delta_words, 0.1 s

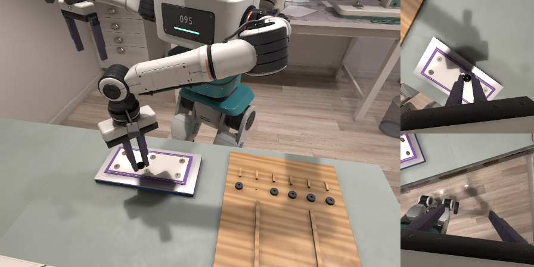R -402 357 843, 0 100 0, -82 0 57, 128. L -171 509 434, 1 100 1, -83 1 -56, 21. Base. Camera 587, 0 67 74, 100 0 0

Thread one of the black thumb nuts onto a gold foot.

R right 0 tipaway 0 L left 42 down 1 away 13 ccw 9 close 21 B500500500
